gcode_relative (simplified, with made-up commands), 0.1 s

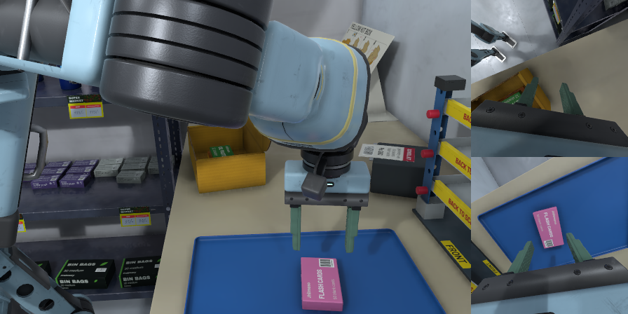R 435 -392 87, 0 0 -100, -83 55 0, 65. L 510 261 138, -10 13 -99, 85 52 -2, 44. Base. Camera 106 -812 454, 39 83 -40, 90 -44 -5

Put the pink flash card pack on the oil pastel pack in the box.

T1 G91 G1 X0.0 Y0.0 Z-11.0 A0.0 B0.0 C0.0 S67.9
